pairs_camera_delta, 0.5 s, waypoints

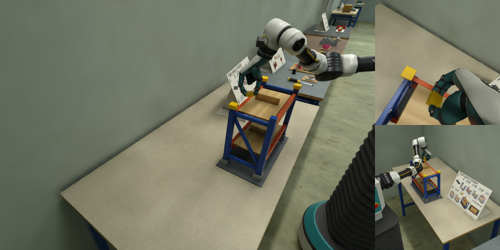R 248 -127 816, 16 96 24, -74 -4 68, 23, tips 15 29 124, 24 68 125, 6 68 125, -10 42 56, -22 42 51. Base. Camera 679, 0 -83 -56

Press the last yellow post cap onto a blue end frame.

position x=-2 y=+0 z=+1 rotation rx=-0.1 ry=+0.0 rz=+0.0 grip=-15 thumb thumb_x=+2 thumb_y=+23 thumb_z=-8 index index_x=-1 index_y=-13 index_z=-3 middle middle_x=+0 middle_y=-12 middle_z=-4 ring ring_x=+0 ring_y=+0 ring_z=+0 little little_x=+1 little_y=-1 little_z=+1 | base forward=-15 left=+35 turn_left=+3.1
